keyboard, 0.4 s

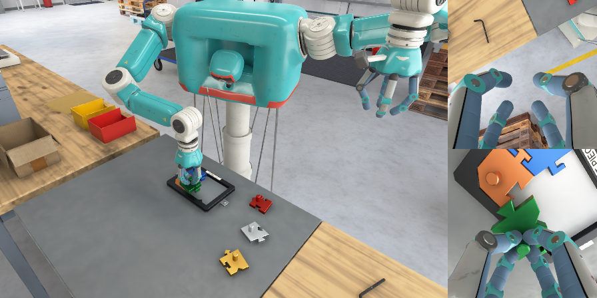R -107 608 711, -2 100 0, 78 1 -63, 7, tips 0 -10 123, 10 0 123, 0 11 123, -11 0 122. L 325 265 541, 0 100 0, -90 0 43, 35, tips 0 24 123, 24 0 123, 0 -24 123, -24 0 123. Base. Camera 680, 0 57 82, 100 0 0

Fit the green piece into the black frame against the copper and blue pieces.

R> d7 f18 w11 q7 x7
